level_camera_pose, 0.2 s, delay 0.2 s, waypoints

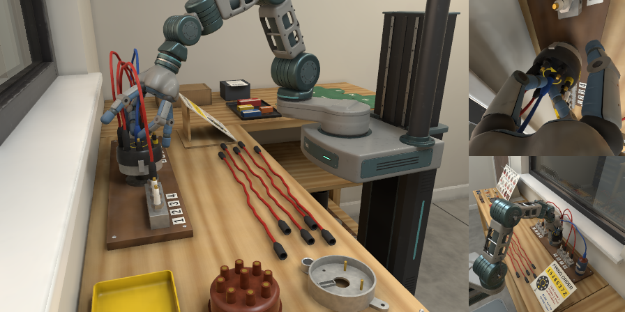R -230 281 904, -40 84 -35, 76 9 -64, 7, tips 0 -12 155, 98 0 156, 0 14 157, -97 0 156. Base. Camera 1283, -1 36 93, 100 2 0
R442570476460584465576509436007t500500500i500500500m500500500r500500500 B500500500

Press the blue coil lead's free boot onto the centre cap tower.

R443570476460584465576509436015t500496500i501500500m500504500r499500500 B500500499
